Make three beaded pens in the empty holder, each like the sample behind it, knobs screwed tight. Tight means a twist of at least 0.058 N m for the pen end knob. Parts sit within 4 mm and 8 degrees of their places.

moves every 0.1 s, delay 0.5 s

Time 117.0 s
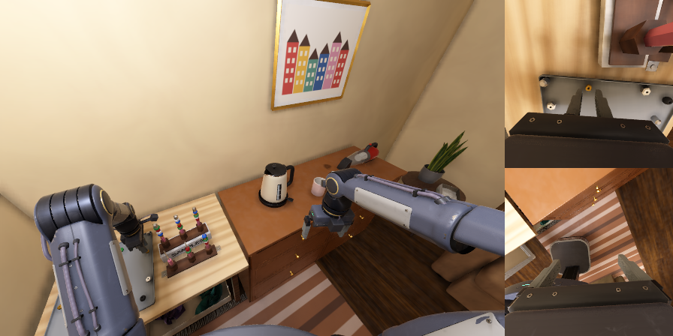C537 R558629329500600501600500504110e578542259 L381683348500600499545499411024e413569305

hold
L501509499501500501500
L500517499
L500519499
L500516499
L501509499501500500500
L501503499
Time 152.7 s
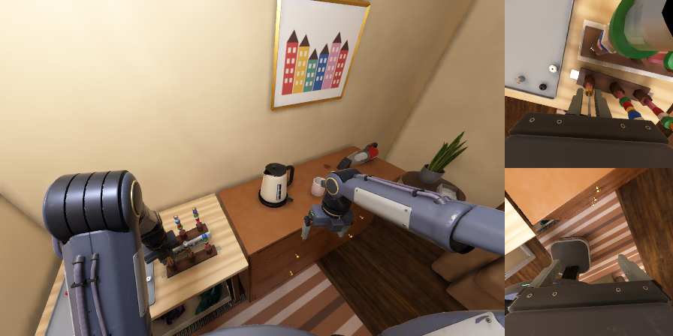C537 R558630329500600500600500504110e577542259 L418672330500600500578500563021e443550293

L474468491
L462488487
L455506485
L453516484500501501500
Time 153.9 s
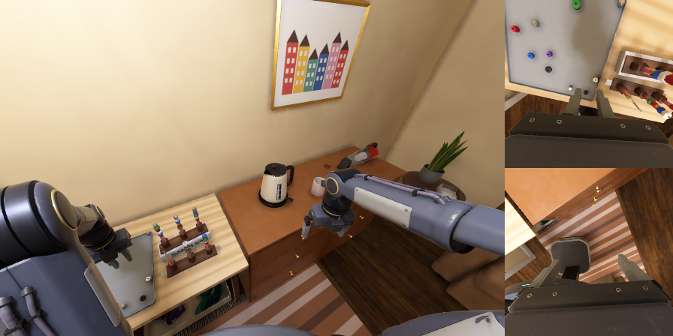C537 R558629330500600501600500504110e578542259 L383656318501600500581500558028e427546281

L458522479500504501500e473520509
L463526480501504500500e472522506
L467530481501504501500
L477530486500503501500
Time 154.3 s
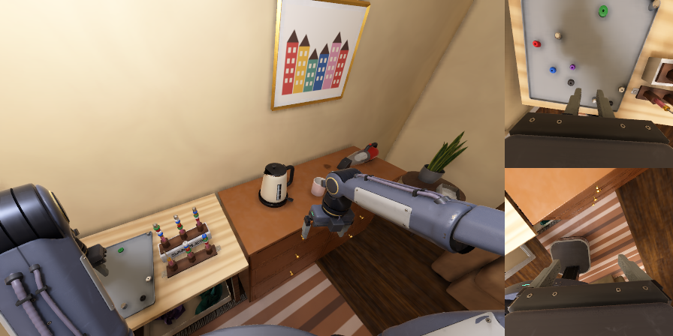C537 R558629329500600501600500504110e578542259 L364665311501600500585499552028e415553286

L490526493500502501500
L497516497
L500505499
hold
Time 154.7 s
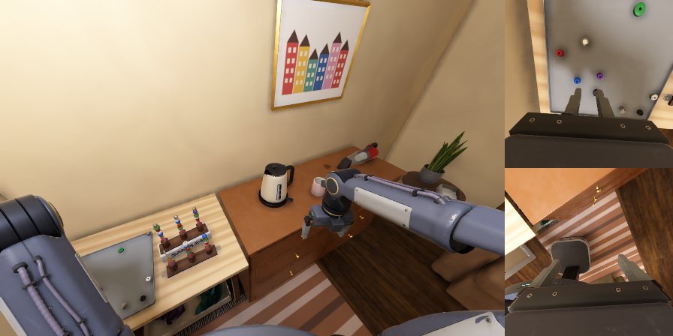C537 R558629329500600500600500504110e578542259 L347676302501600500589500546028e402564290

hold
hold
hold
hold
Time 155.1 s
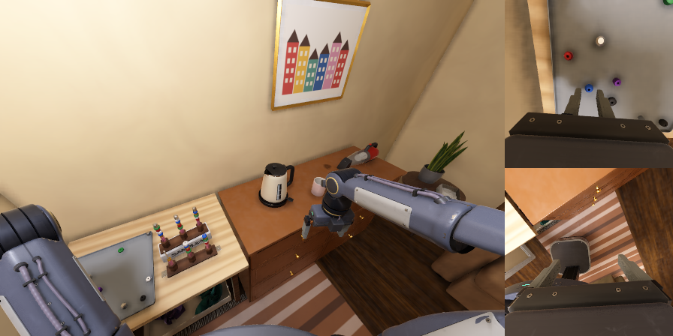C537 R558629329500600501600499504110e578542259 L344683300500600500589500545028e397569292

L501500499
hold
L501500500
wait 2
L501508499
L501516499
L500519499
L500516499
L501510499501500499500
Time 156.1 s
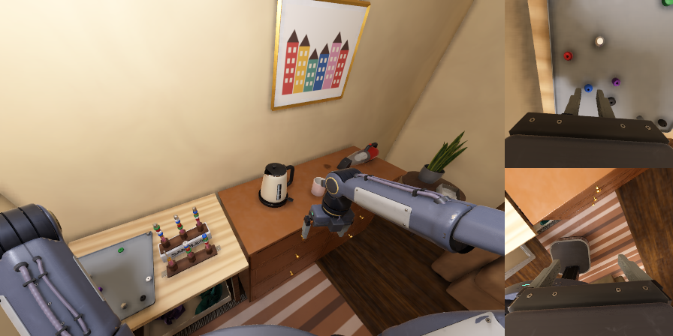C537 R558629329501600500600499504110e578542259 L344683301500600500589500545028e397569292

hold
L501500499500500500500
L501500499500500501472
hold
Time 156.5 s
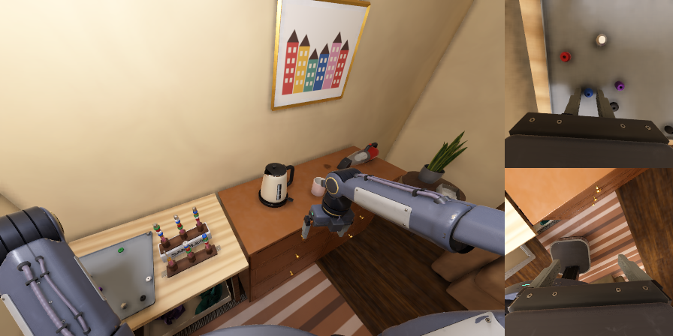C537 R558629329501600500600499504110e578542259 L344690301500600500589500545028e395573293

L500501499500500500500
hold
hold
hold
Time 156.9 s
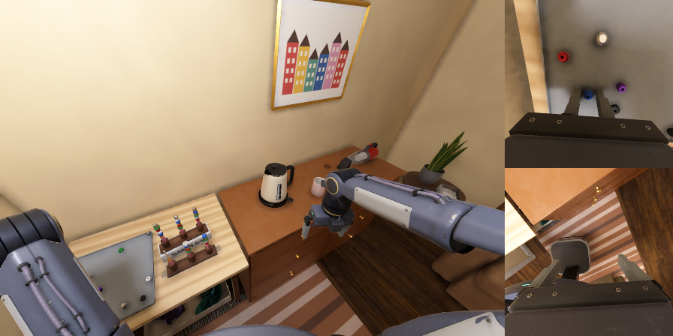C537 R558629329501600500600499504110e578542259 L344691300500600500589500545028e394574293

L501498500
L501485500
L502471501
L506462507
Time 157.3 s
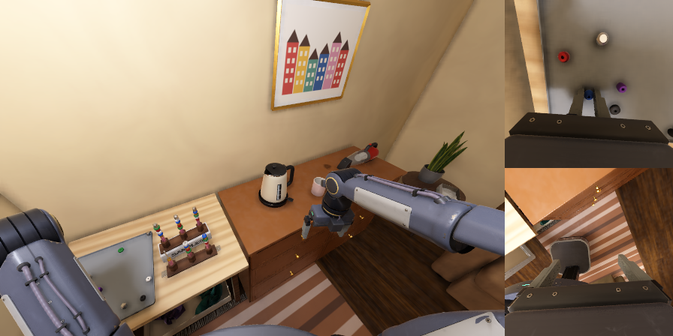C537 R558629329501600500600499504110e578542259 L344691300500600500589500545018e394574293

L511461515
L521468524
L531477528e530480503
L539482527
L541483524
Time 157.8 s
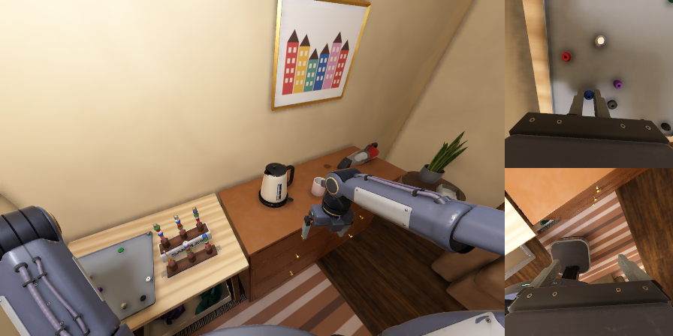C537 R558629329501600500600499504110e578542259 L345682301500600500589500545018e399567291

L543483522
L543483518
L545482517
L544483515
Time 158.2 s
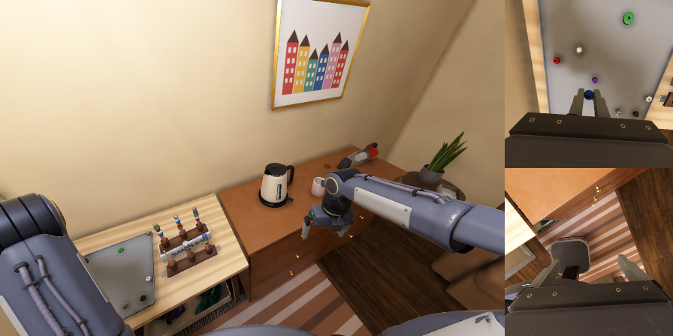C537 R558629330501600500600499504110e578542259 L355669312500600500589500545018e411558291

L546483514
L546483512e524486484
L546484510e523488483
L546486509e520490483
